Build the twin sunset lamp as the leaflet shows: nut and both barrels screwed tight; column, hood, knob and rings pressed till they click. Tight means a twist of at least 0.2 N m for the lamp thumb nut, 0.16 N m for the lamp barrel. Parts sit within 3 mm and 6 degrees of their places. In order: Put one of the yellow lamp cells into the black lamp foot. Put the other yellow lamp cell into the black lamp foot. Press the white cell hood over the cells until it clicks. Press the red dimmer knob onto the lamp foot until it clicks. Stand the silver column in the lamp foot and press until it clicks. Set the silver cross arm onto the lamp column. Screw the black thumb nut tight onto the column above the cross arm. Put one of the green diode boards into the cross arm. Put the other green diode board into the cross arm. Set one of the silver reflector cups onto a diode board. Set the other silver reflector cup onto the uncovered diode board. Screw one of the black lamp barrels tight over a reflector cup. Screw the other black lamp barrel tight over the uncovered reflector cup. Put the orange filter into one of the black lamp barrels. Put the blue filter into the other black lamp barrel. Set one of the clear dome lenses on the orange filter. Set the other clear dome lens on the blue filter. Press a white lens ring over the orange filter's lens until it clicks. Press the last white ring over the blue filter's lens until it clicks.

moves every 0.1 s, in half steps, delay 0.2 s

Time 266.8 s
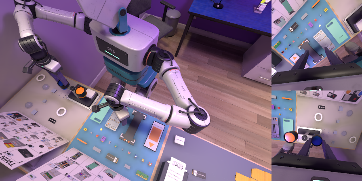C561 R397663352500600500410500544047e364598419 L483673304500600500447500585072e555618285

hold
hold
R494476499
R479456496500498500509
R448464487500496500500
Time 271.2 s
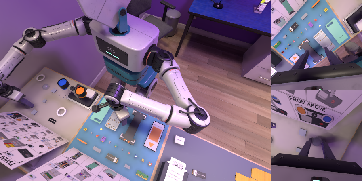C561 R329707334500600500404500528044e365626398 L483673304500600500447500585072e555618285

R535438502
R557432502e492448537
R571428503e494450533
R575428503
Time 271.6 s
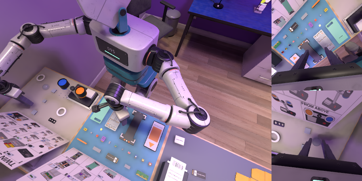C561 R336695334499600499404500528044e363618404 L483673304500600500447500585072e555618285

R577428504
R578430502
R580430503
R581432504
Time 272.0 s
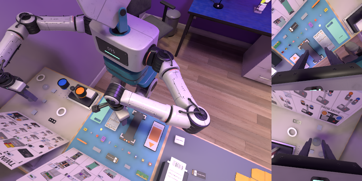C561 R352680335499600499404499528044e362610410 L483673304500600500447500585072e555618285

R582434502
R585438501
R589446503e513464493
R593456503
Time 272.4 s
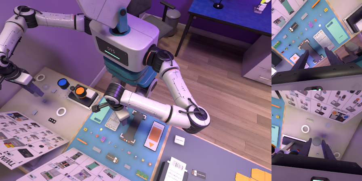C561 R370665336499600500404500528044e364603411 L483673304500600500447500585072e555618285

R597468503
R602478503
R602484503
R604490504
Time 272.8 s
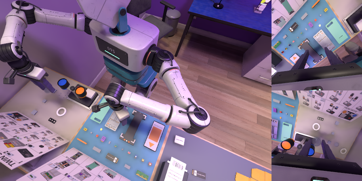C561 R391658337499600500404500528044e367596408 L483673304500600500447500585072e555618285

R604496504e524476467
R602500503e528474463
R591504502
R576506501
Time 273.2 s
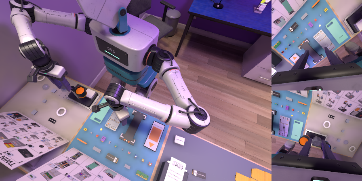C561 R417657338499600500404499528044e373591401 L483673304500600500447500585072e555618285

R548514502
R524520501
hold
R500504500
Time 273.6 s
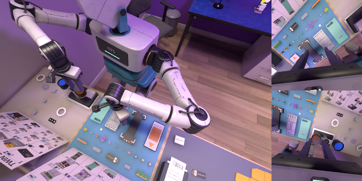C561 R426660339500600500404500528044e376590395 L483673304500600500447500585072e555618285

hold
R500500500
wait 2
R500506500
R501512498
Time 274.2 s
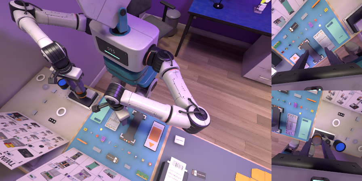C561 R426660339500600500404500528044e376590395 L483673304500600500447500585072e555618285

R501512498
R500508500
R500506500
R500504500500500500510
